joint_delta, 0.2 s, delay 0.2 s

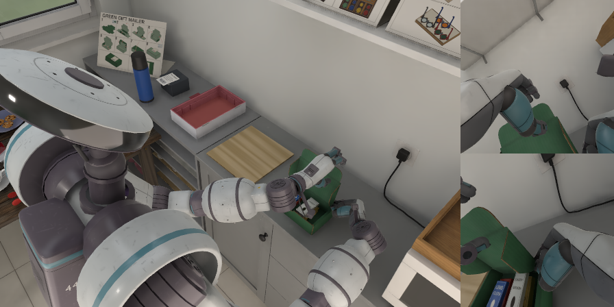R joints 33 13 -9 77 63 -59 22, 765 -79 847, -9 87 -49, 98 -1 -19, 0, tips 30 55 100, 26 60 154, 9 54 93. L joints 35 12 -46 103 -47 -55 64, 762 -54 1014, 79 2 -62, -62 0 -79, 62, tips 21 -17 153, 30 -99 155, 5 -100 154. Torso joints 548. Base. Camera -77 -515 1958, 46 56 -69, 77 -64 -1

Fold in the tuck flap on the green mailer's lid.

R501499500498500500499500t501500500i500499500m500500500 L528490515480612468436501t500500500i500500500 B500500500
